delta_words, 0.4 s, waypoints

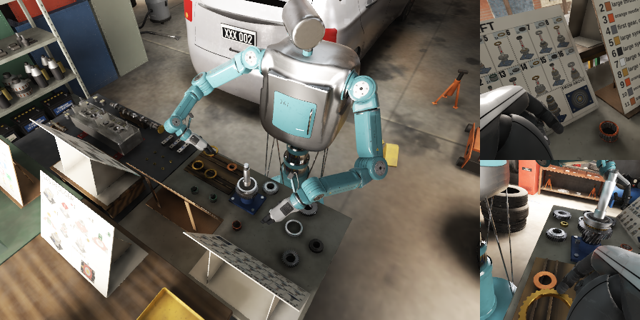R -190 1002 995, 38 87 33, 65 0 -76, 36, tips 16 11 125, 15 80 125, 6 45 63. L 71 974 594, -37 86 34, 68 0 74, 34, tips 15 -13 124, 15 -80 125, 7 -44 74. Base. Camera 1105, -3 74 68, 100 4 0

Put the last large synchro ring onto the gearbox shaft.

R right 73 up 107 near 100 cw 22 close 15t502527495i503473494m500500500 L right 0 open 1t500500500i499500500m500500501 B500500500
